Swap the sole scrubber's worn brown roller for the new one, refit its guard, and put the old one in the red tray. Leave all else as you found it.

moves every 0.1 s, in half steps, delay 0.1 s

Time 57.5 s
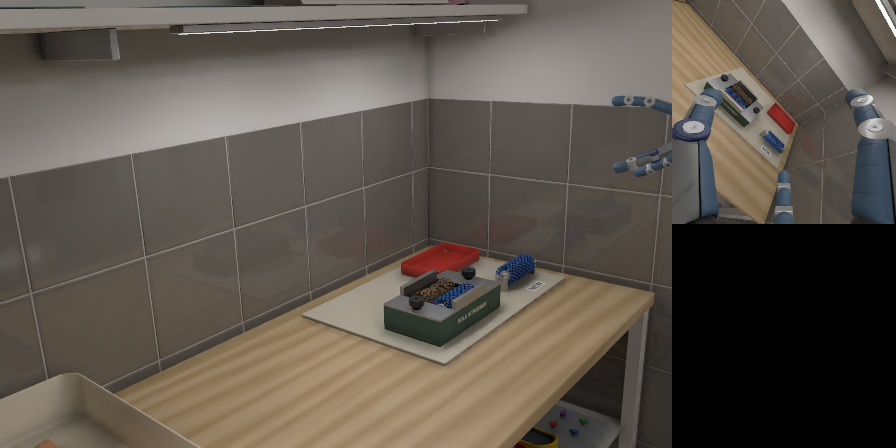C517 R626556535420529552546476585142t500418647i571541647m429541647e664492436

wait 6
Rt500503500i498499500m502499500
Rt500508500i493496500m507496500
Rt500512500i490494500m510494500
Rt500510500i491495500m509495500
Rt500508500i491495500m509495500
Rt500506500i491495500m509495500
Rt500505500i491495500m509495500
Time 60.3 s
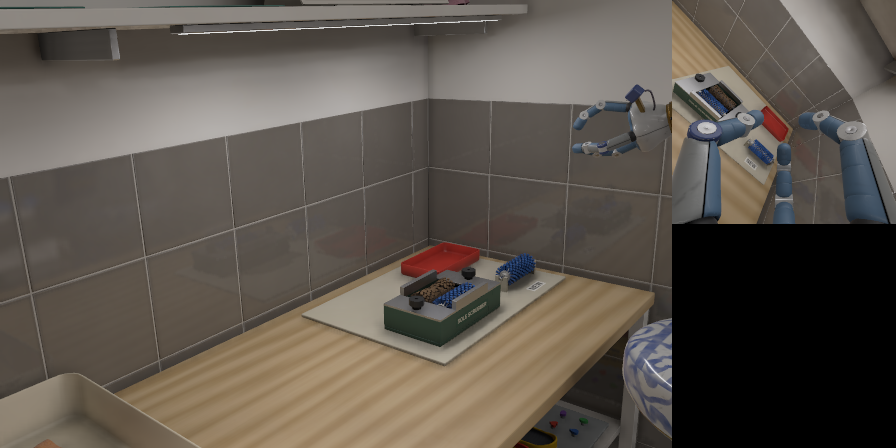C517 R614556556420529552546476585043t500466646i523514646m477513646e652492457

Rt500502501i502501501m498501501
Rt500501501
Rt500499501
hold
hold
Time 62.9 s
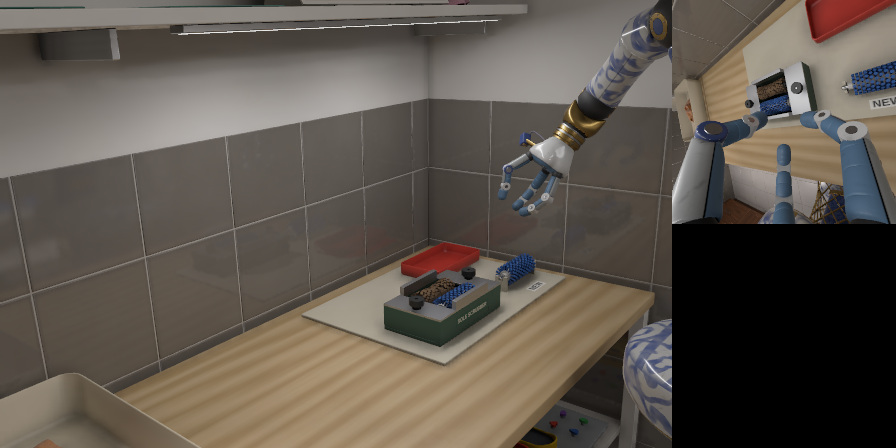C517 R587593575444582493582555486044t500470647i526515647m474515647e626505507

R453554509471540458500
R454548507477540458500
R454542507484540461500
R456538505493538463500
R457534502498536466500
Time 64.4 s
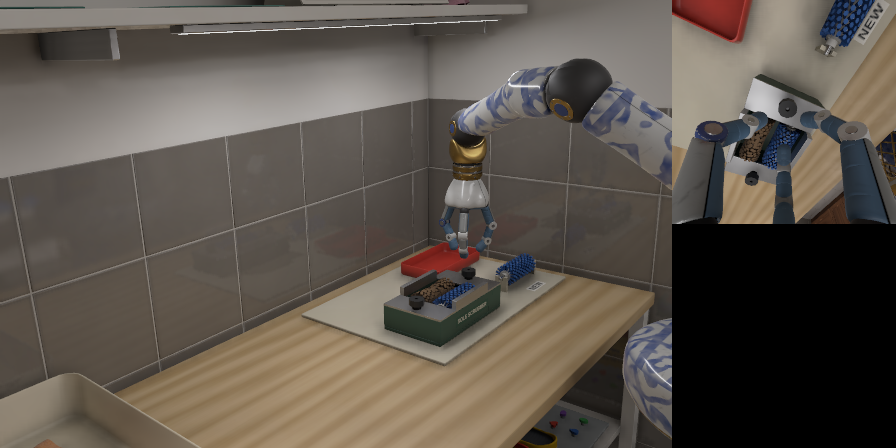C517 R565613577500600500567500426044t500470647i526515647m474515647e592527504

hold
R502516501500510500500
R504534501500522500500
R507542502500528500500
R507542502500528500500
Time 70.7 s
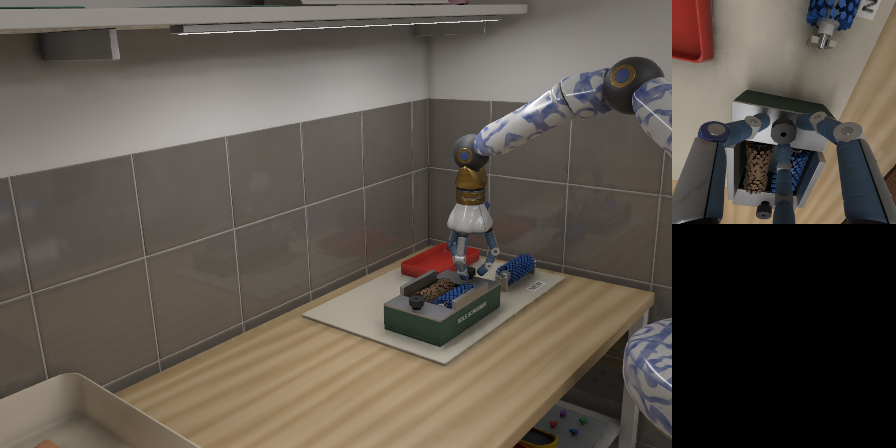C517 R567627578500600500530500404040t500471646i524513646m476514646e624528533

R500500502500618502500
R500500500500618500500
R500498498498618500500
R500498500498618500500
R500498500500620500500
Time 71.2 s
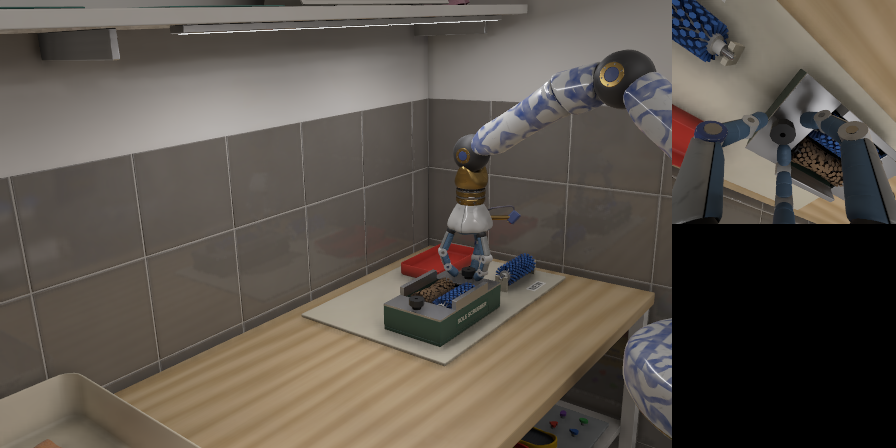C517 R567627578500600500436500423043t500470646i526515646m475515646e619526528

R500500500500620500500
R500500500498620500500
R500498500498620500500
R500498500500620500500
R500500500500618500500
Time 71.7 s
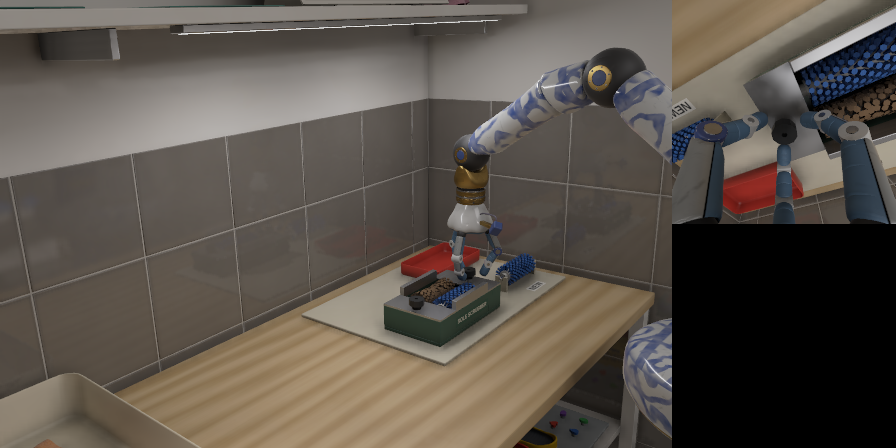C517 R567627578500600500406500535043t500470646i526515646m475515646e611525522

R500500500500616502500
R500500500500620502500
R500498498500620500500
R500500500498618500500
R500500500499618502500
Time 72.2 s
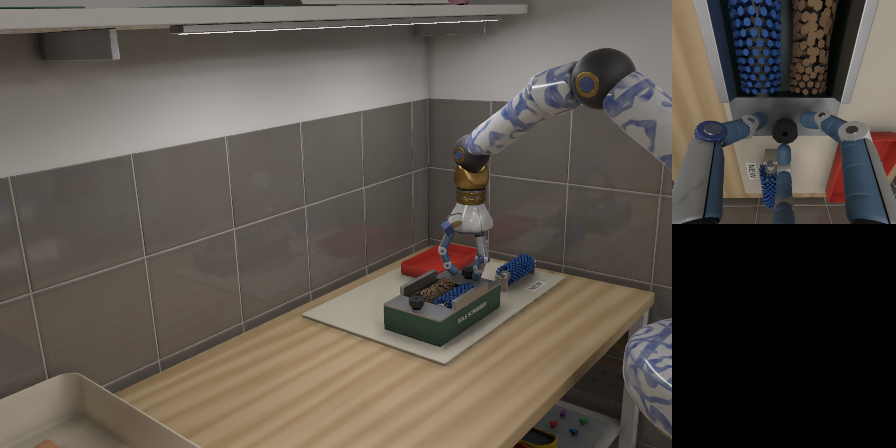C517 R567627578500600500489500599043t500470646i526515646m475515646e605525517

R500500500500620502500
R500500500500618500500
R500500498498618500500
R500500500500616500500
R500500500500620500500
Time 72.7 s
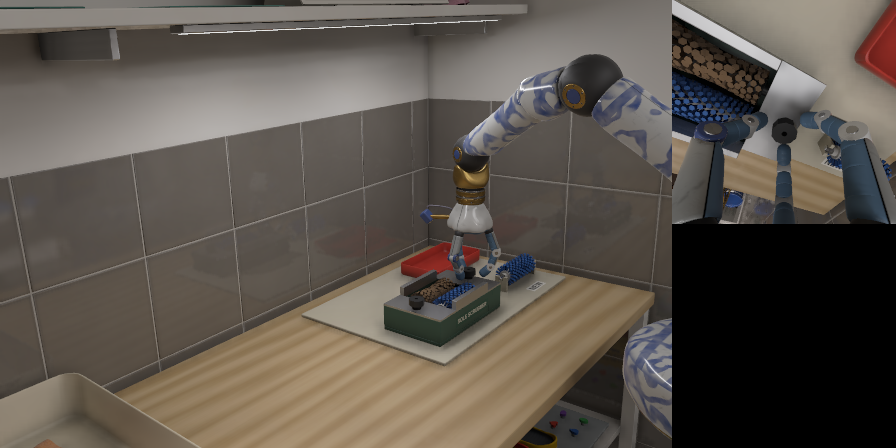C517 R567627578500600500577500563043t500470646i526515646m475515646e600527513

R500500500500620500500
R500500500500618500500
R500498500500618502500
R500500498500618502500e472518480
R502500500500618500500
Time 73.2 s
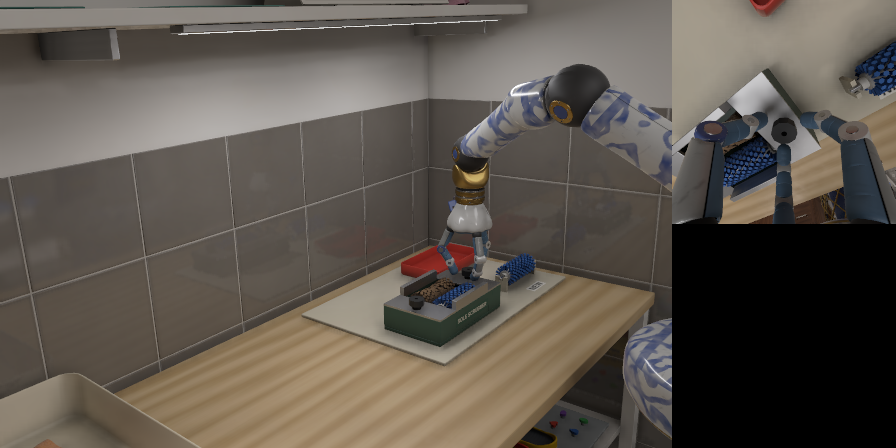C517 R567627578500600500591500458043t500470646i526515646m475515646e593530509

R500500500498610500500
R500500500500568500500
R502500500500524500500
hold
hold
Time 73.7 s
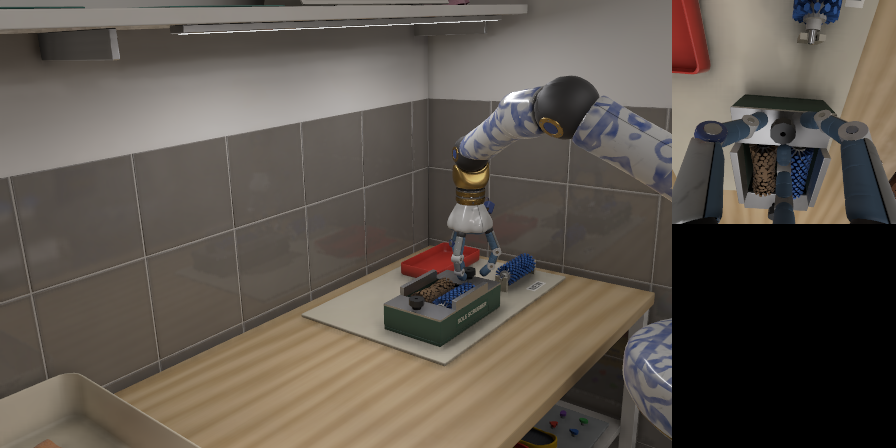C517 R567627578500600500537500407043t500470646i526515646m475515646e589534505

Rt500502500i498499500m502499500
R498500500500498500500t500508500i494496500m506496500
R500500500500496500500t500512500i491494500m509495500
R500500500500494500500t500508500i493496500m507496500
R500498500500490500500t500503498i496498498m504498498
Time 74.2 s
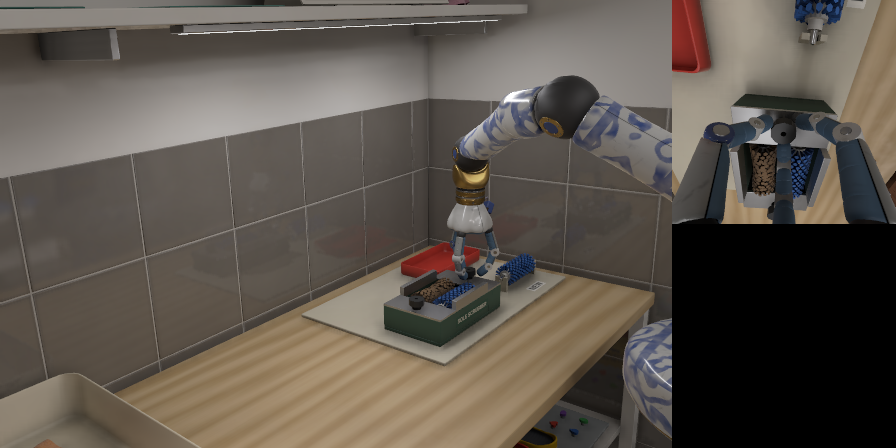C517 R567627578500600500540500408027t500479647i519510646m481511646e589534506

R500500498500478500500t500506496i492496496m508495496
R501500498500442500500t500511494i487493492m513492492
R502498500500404500500i487492493
R502498500502384500500t500512496m513495494
R500496500502380500500i488491494
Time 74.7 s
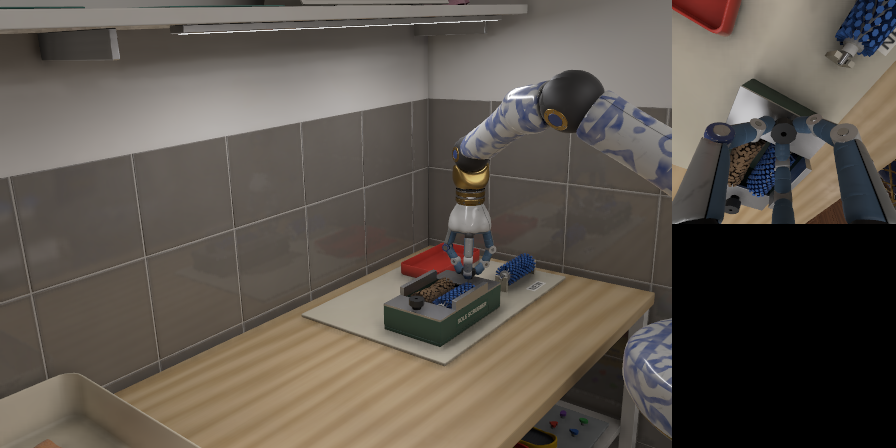C517 R567627578500600500587500450023t500480645i517510645m483508645e592531508

R500496500500380498500m514496494
R500498500500380498500
R502498500500382500500
R502498501500382500500i487489493
R500498502502382500500
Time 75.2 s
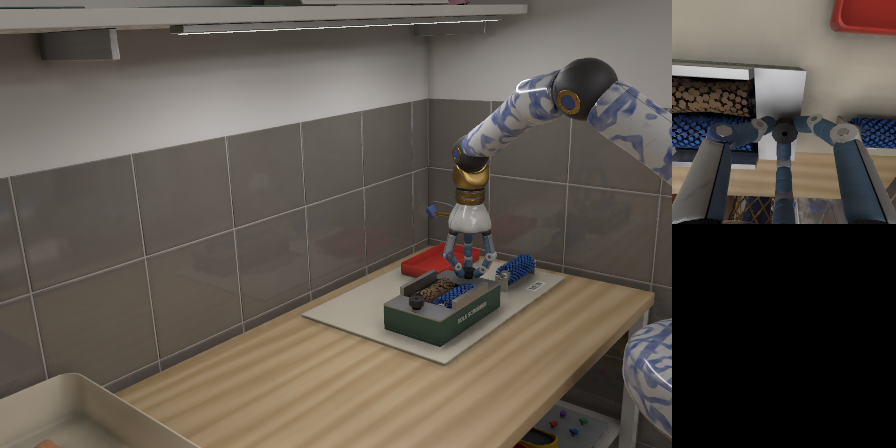C517 R567627578500600500583500556023t500481646i517511645m483509645e599527513

R500498500502382500500
R500498500500382500500
R500498500500382498500
R500498500500380498500
R500498500500380500500
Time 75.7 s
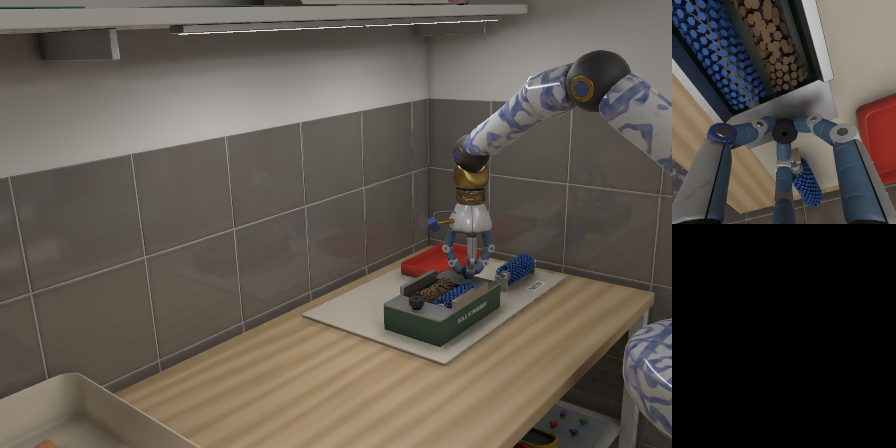C517 R567627578500600500487500599023t500481646i517511646m483509645e606525518

R500498500500380500500
R500498500502380500500
R500498498502382500500
R500498498500382500500
R500498498500382500500t500510495i488488492m514495493
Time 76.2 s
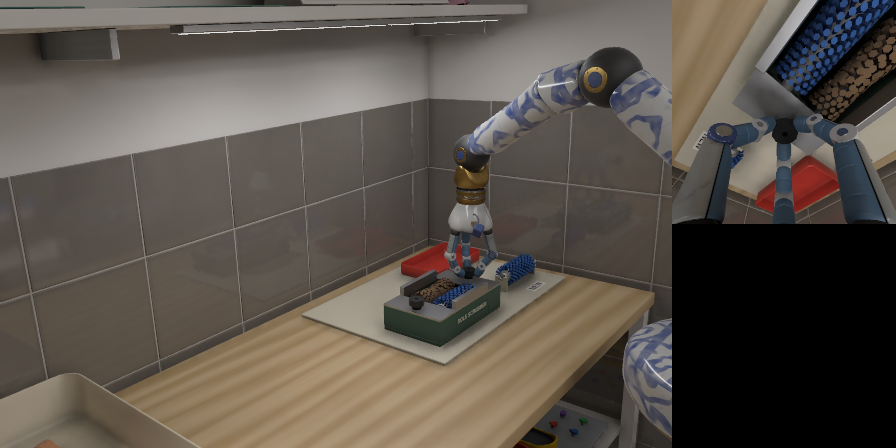C517 R567627578500600500405500532023t500481646i517511646m483510645e612525523

R500498498500380500500
R500498498501382498500
R501498498501380498500
R501498498500382500500
R501498498500380500500
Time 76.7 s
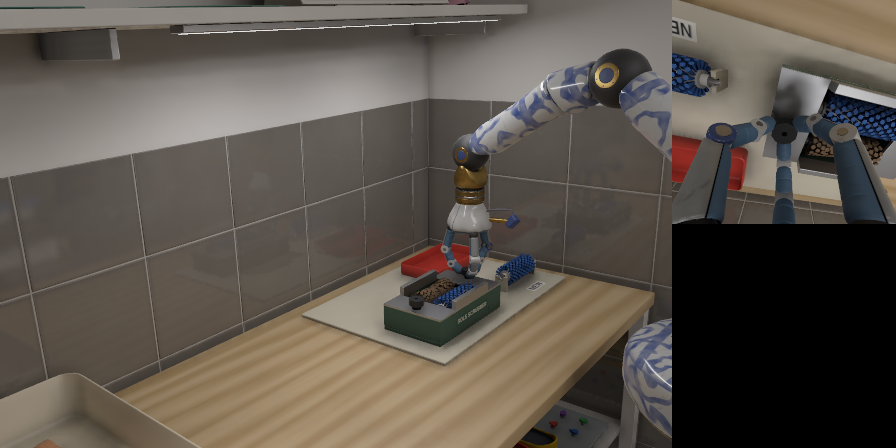C517 R567626578500600500429500429023t500480646i517510645m483509645e619526528

R501498498500380500500
R501498498500382500500
R503498497500382500500
R504498499502380500500
R504498499502380500500
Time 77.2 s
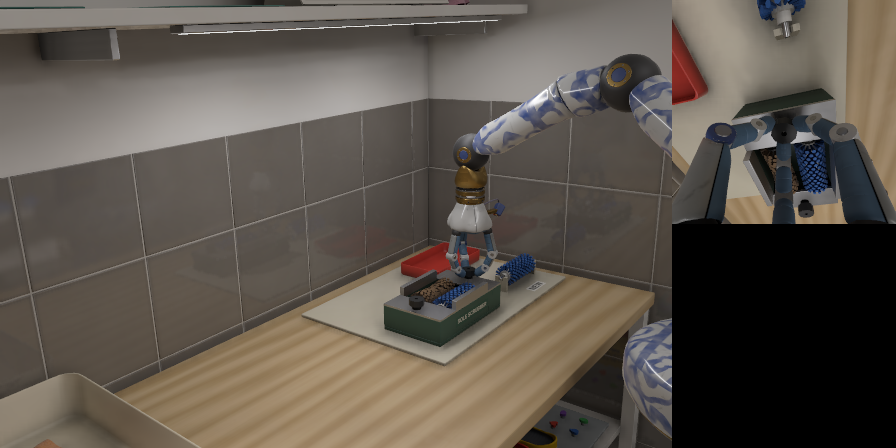C517 R567626578500600500533500406023t500480646i517509645m483509645e625529533

R502498500500392500500
R502498500500430498500
hold
R502498500500496500500
hold
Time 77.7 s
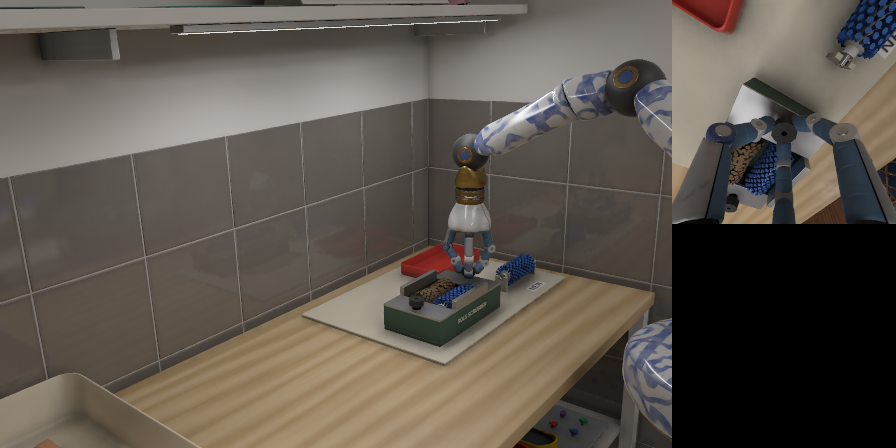C517 R567626578500600500576500435023t500480646i518509645m484509645e628531536

hold
R502498500500502500500t500508497i491492495m510497496
R502498501500504500500t500503499i497497499m504499499
R502498501500504500500t500499500i501500500m499500500
R502498500500506500500t500499500i501501500m499501500
R502500500500510500500t500498500i501501500m499501500
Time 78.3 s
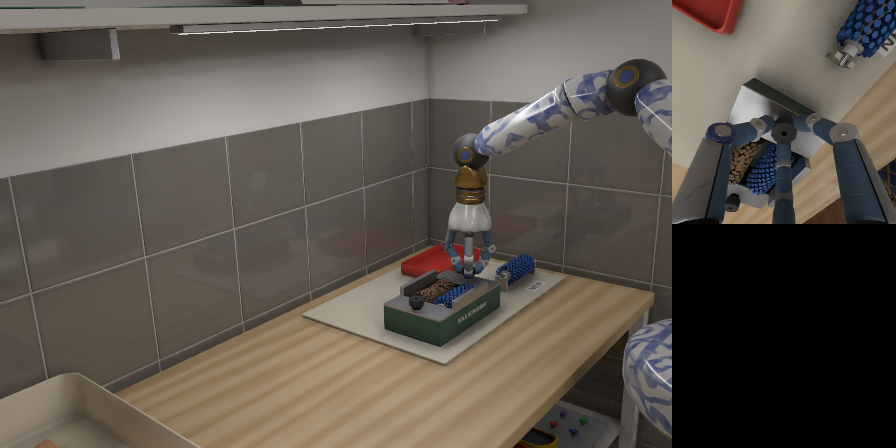C517 R567626578500600500575500434026t500479646i518510646m483510646e628531535

R502500500500522500500t500498500i502501500m499501500
R500500500500560500500t500495500i505503500m495503500
R500500500498596500500t500493499i506504500m494504500
R500498500498614500500t500495500m494504501
R500498500500620500500i503502501
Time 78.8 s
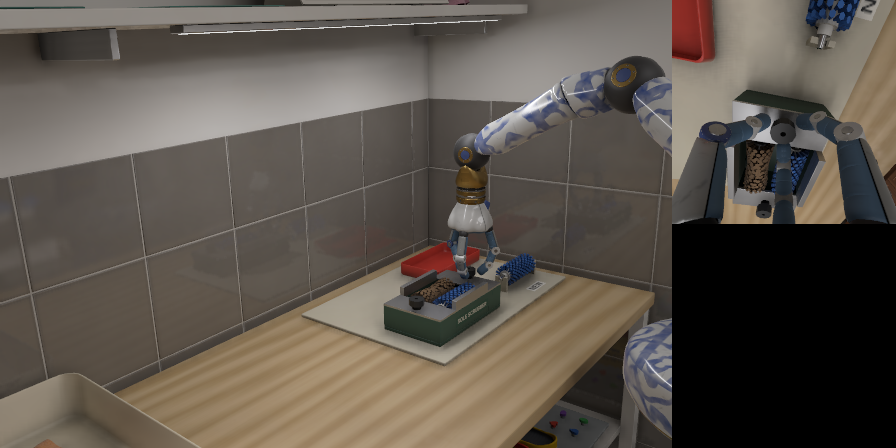C517 R567626578500600500540500408036t500473646i523513646m478512646e626529534

R498498500500618500500
R500500500498618500500
R500500500498618500500
R500500500500620500500
R500500500500620500500
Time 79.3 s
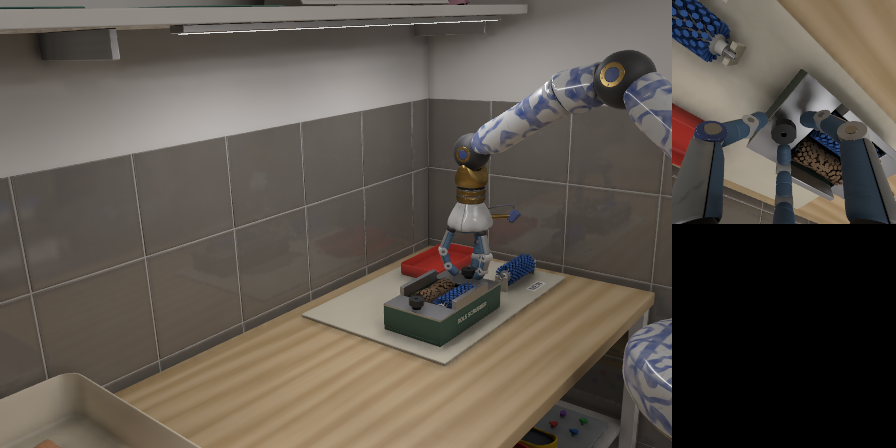C517 R567626578500600499436499423043t500470646i526515647m475515647e619526529

R500500500500618500500
R500498500498618500500
R500498498498618500500
R500500500500620500500
R500500500500618500500
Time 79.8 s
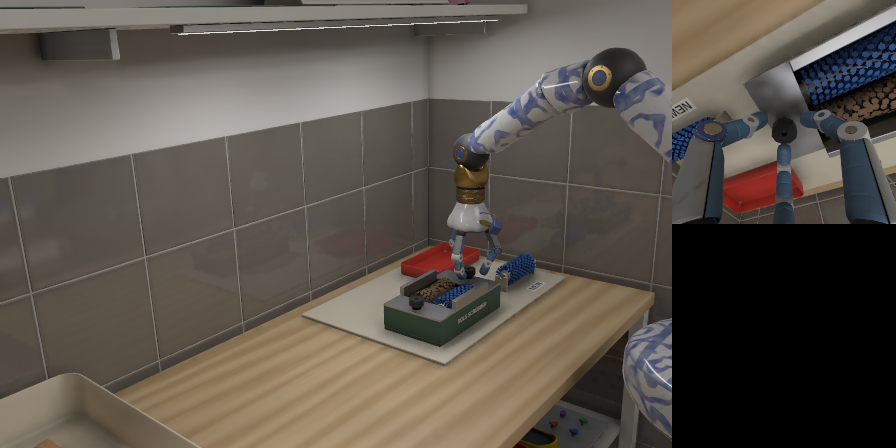C517 R567626578500600499403500524043t500470646i526515647m475515647e613525523

R500498500500618502500
R500498500500618502500
R500500500500620500500
R500500500498618500500
R500500500499618502500
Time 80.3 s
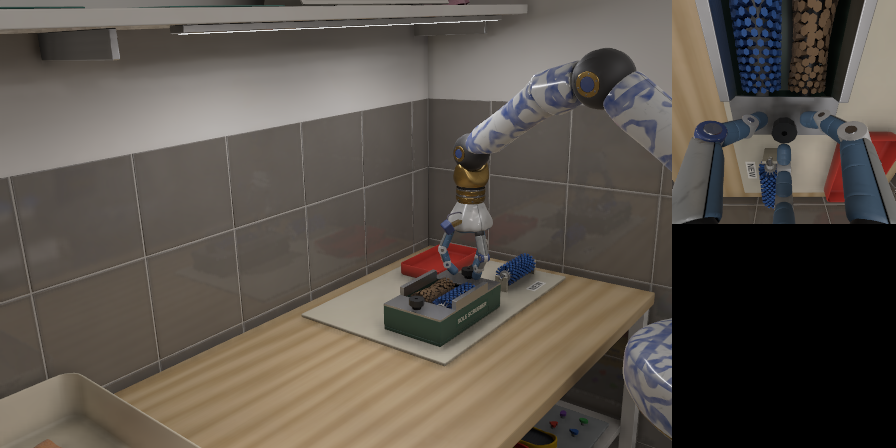C517 R567626578500600500489500599043t500470646i526515647m475515647e605525517

R500500498500620502500
R500500498500618500500
R500500500498620500500
R500500502500618500500
R500500500500618500500
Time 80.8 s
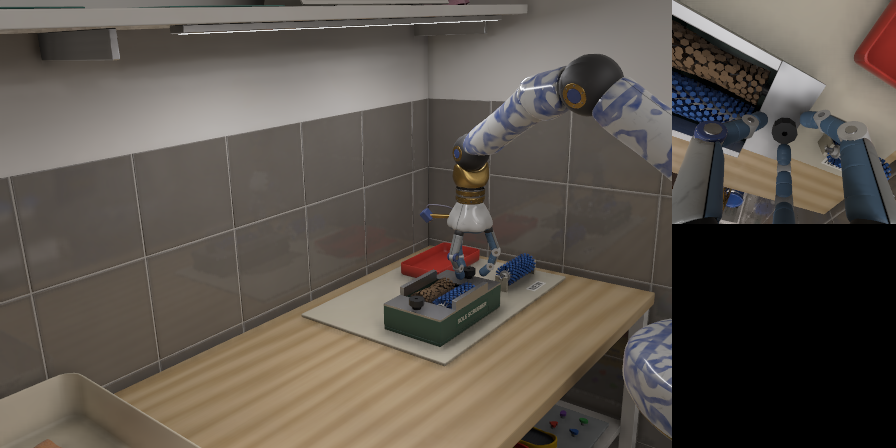C517 R567626578500600500578500563043t500470646i526515647m475515647e600527513

R500500498500618500500
R502500500500620500500e472516478
R502498500500618502500
R500500500500618502500
R500500500498620500500
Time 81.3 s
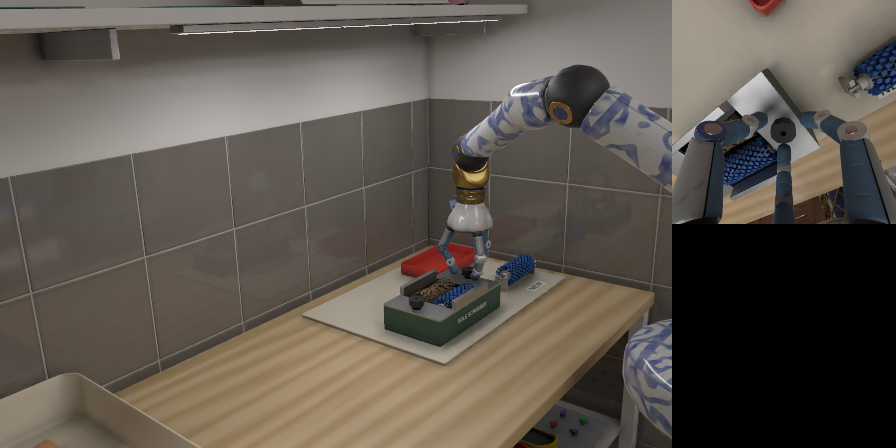C517 R567626578500600500591500458043t500470646i526515647m475515647e593530508

R500500500498610500500
R500500500500570500500
hold
R500500500500504500500
hold
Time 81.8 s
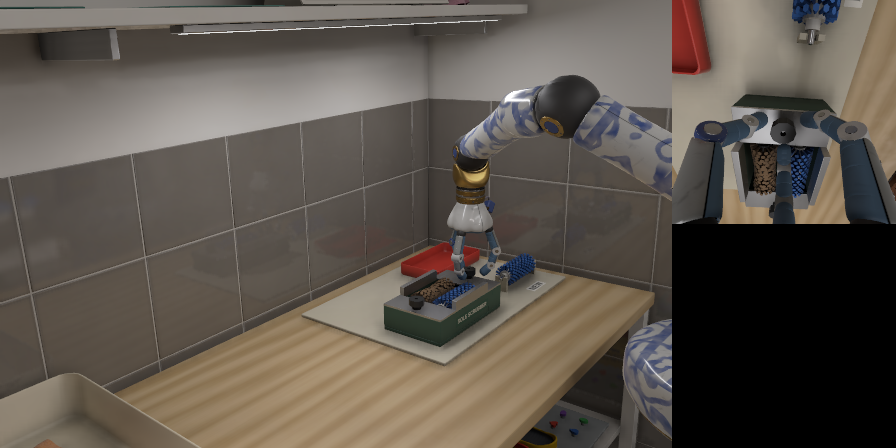C517 R567626578500600500537500407043t500470646i526515647m475515647e589534506

hold
R500500500500498500500t500503500i497499500m503498500
R500500500500496500500t500508500i492496500m507496500
R500500500500496500500t500512500i489494500m510494500
R500498500500494500500t500502500i496498499m503498499
R500498500500490500500t500506498i491495496m509495496
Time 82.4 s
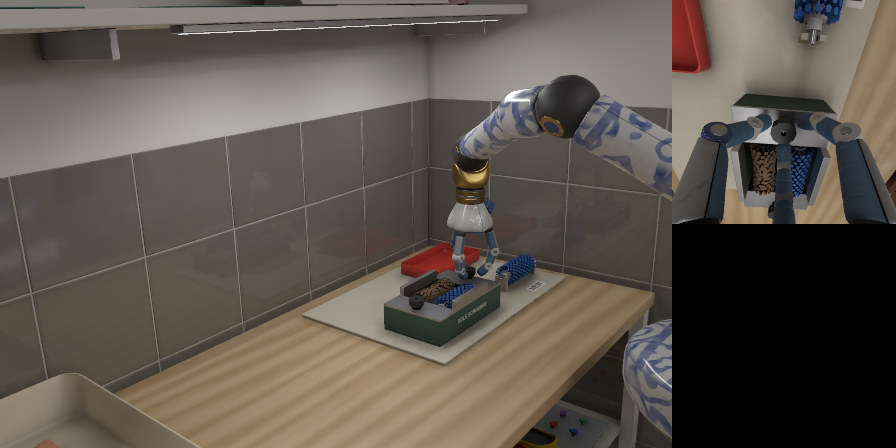C517 R567626578500600500539500408027t500479647i518511647m481511647e589533506

R500500500500480500500t500510495i487492493m513492493
R500500500500442500500t500512495i486491493m514492493
R500498500502402500500t500510496
R500498500502384500500t500510496i486491493m513493494
R500498500500380500500t500511495i485490492m514492493
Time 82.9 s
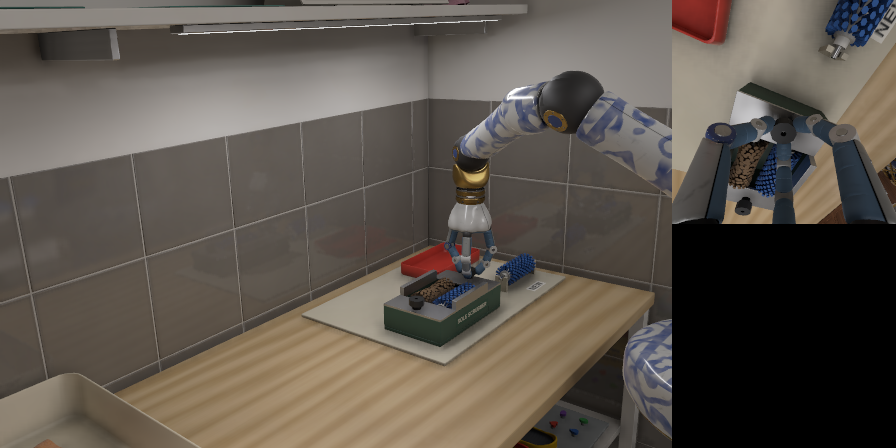C517 R567626578500600500581500441024t500480646i517511646m484510645e593531508

R500498500500380498500
R500498500502380500500
R500498500502380500500
R500498500500380500500
R500498500500380498500
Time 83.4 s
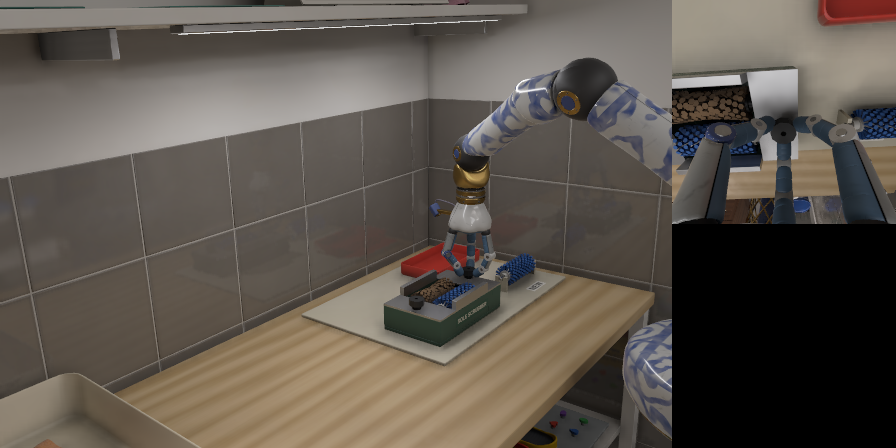C517 R567626578500600500589500546023t500480646i516511646m484509645e599527513

R500498500500380500500
R500498500500382500500
R500498498500382500500
R500498498502380500500
R501498498502380500500i486489491m515492492
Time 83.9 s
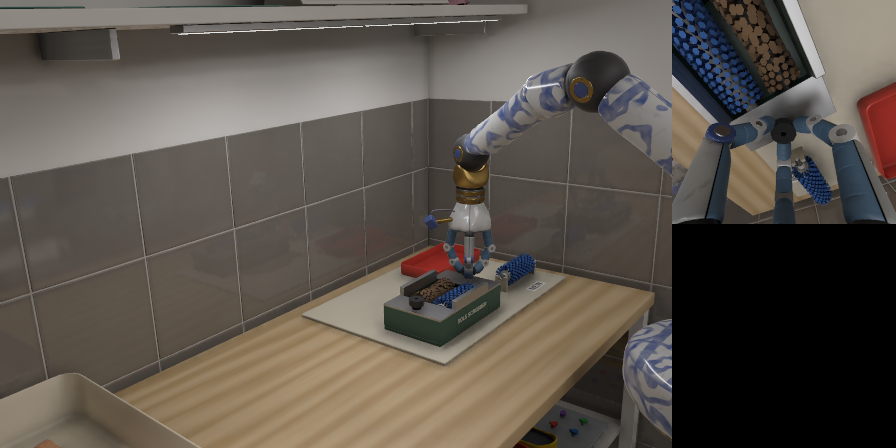C517 R567626578500600500509500600023t500480646i516511646m484510645e605525517

R502498500500382498500
R502498500500380498500
R502498500500382500500
R502498500500382500500
R502498500500382498500
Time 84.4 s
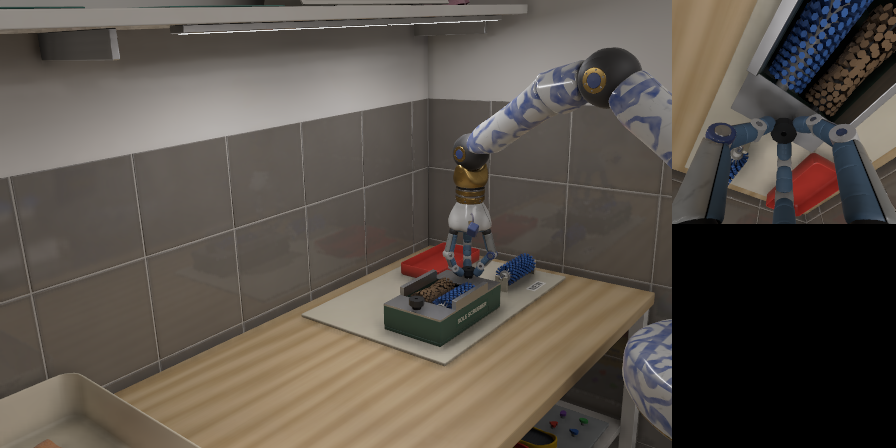C517 R567626578500600500409500542023t500480646i517511646m484510645e613525523

R502498500502382500500
R502498500502380500500
R502498500500382500500e518502514
R502498500500382498500
R502498500501380498500
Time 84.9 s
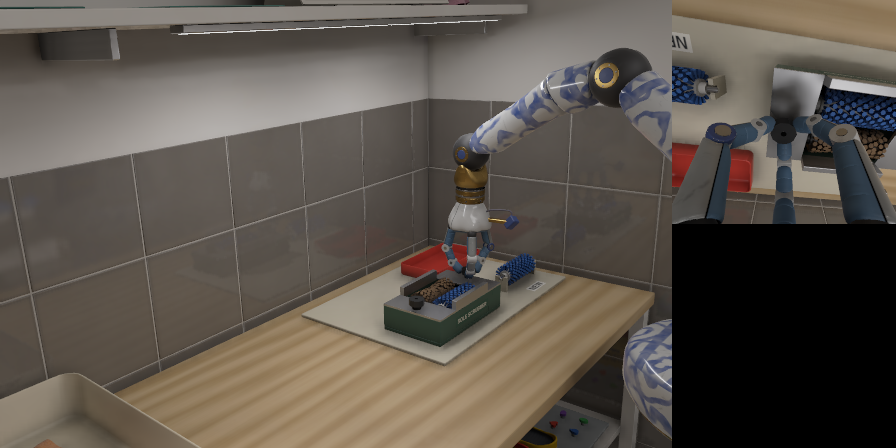C517 R567626578500600500422500437023t500480646i516511646m484510645e618526527

R502498500502380500500
R502498500500380500500
R502498501500380500500
R502498501500382500500i487489492
R502498500502380500500
